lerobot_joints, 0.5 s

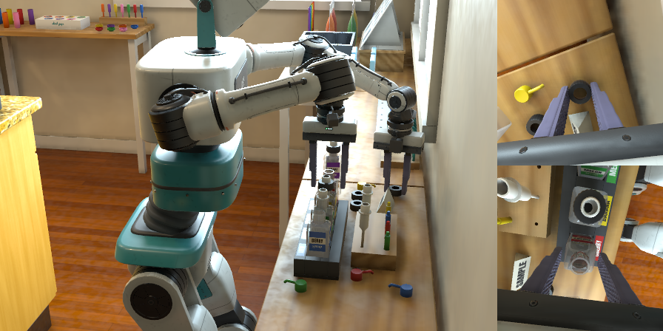R joints 105 -9 -106 89 -75 72 8, 346 114 113, 0 0 -100, -100 7 0, 62. L joints 87 44 -105 79 91 -73 -71, 532 293 22, 0 0 -100, 96 -28 0, 37. Torso joints 361. Base. Camera 350 -1473 815, -12 92 -38, 99 12 -2
{"right_j1.pos": 104.9, "right_j2.pos": -8.8, "right_j3.pos": -106.1, "right_j4.pos": 89.4, "right_j5.pos": -74.5, "right_j6.pos": 72.2, "right_j7.pos": 7.9, "right_grip.pos": 48, "left_j1.pos": 87.1, "left_j2.pos": 44.0, "left_j3.pos": -104.9, "left_j4.pos": 79.3, "left_j5.pos": 90.9, "left_j6.pos": -72.9, "left_j7.pos": -70.6, "left_grip.pos": 29, "t1.pos": 361.1, "forward.pos": 0.0, "left.pos": 0.0, "turn_left.pos": 0.0}

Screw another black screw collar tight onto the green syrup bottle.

{"right_j1.pos": 110.0, "right_j2.pos": 2.5, "right_j3.pos": -97.4, "right_j4.pos": 97.3, "right_j5.pos": -70.8, "right_j6.pos": 81.6, "right_j7.pos": -19.4, "right_grip.pos": 25, "left_j1.pos": 96.1, "left_j2.pos": 43.7, "left_j3.pos": -103.2, "left_j4.pos": 93.0, "left_j5.pos": 93.9, "left_j6.pos": -80.9, "left_j7.pos": -29.2, "left_grip.pos": 22, "t1.pos": 360.2, "forward.pos": 0.0, "left.pos": 0.0, "turn_left.pos": 0.0}
